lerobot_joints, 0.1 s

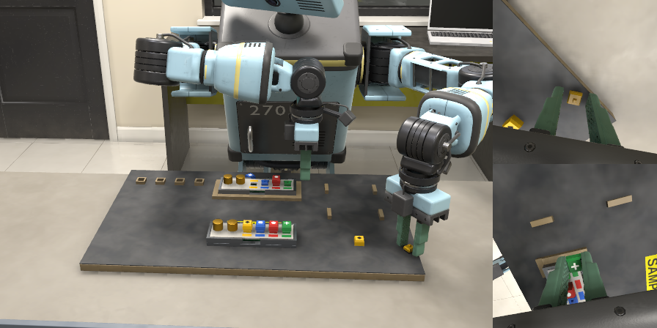R joints 138 8 -96 98 -74 84 1, 429 39 80, 0 0 -100, 100 -3 0, 17. L joints 128 31 -97 71 96 -88 -16, 631 229 35, 0 0 -100, 82 57 0, 30. Torso joints 347. Base. Camera 1578 -5 644, -90 -6 -43, -6 100 -1
{"right_j1.pos": 137.6, "right_j2.pos": 7.8, "right_j3.pos": -95.6, "right_j4.pos": 98.4, "right_j5.pos": -74.3, "right_j6.pos": 84.3, "right_j7.pos": 0.6, "right_grip.pos": 16, "left_j1.pos": 127.5, "left_j2.pos": 31.3, "left_j3.pos": -96.8, "left_j4.pos": 70.5, "left_j5.pos": 96.4, "left_j6.pos": -88.4, "left_j7.pos": -16.5, "left_grip.pos": 27, "t1.pos": 347.1, "forward.pos": 0.0, "left.pos": 0.0, "turn_left.pos": 0.0}

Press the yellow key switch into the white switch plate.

{"right_j1.pos": 138.3, "right_j2.pos": 12.2, "right_j3.pos": -95.8, "right_j4.pos": 106.1, "right_j5.pos": -74.4, "right_j6.pos": 83.8, "right_j7.pos": 3.0, "right_grip.pos": 8, "left_j1.pos": 127.4, "left_j2.pos": 31.2, "left_j3.pos": -96.8, "left_j4.pos": 70.4, "left_j5.pos": 96.3, "left_j6.pos": -88.2, "left_j7.pos": -16.6, "left_grip.pos": 27, "t1.pos": 347.8, "forward.pos": 0.1, "left.pos": 0.1, "turn_left.pos": 0.0}
